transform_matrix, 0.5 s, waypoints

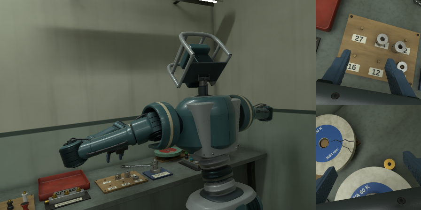R 500 -513 1032, 50 -30 -81, -52 -85 -1, 110. L 450 255 1009, 55 0 -84, 0 -100 0, 58. Base. Camera -689 662 1365, 85 -52 -7, -52 -85 -6
right matrix: 0.691 -0.524 0.497 0.500 -0.430 -0.851 -0.301 -0.513 0.581 -0.006 -0.814 1.032; gripper: 0.110
left matrix: 0.838 0.003 0.546 0.450 0.004 -1.000 0.001 0.255 0.546 0.001 -0.838 1.009; gripper: 0.058
base: 0.000 0.000 0.000

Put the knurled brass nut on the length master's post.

right matrix: 0.691 -0.524 0.498 0.500 -0.428 -0.852 -0.302 -0.513 0.583 -0.005 -0.813 1.032
left matrix: 0.838 -0.011 0.546 0.449 -0.011 -1.000 -0.003 0.259 0.546 -0.004 -0.838 1.009
base: 0.001 -0.002 0.000
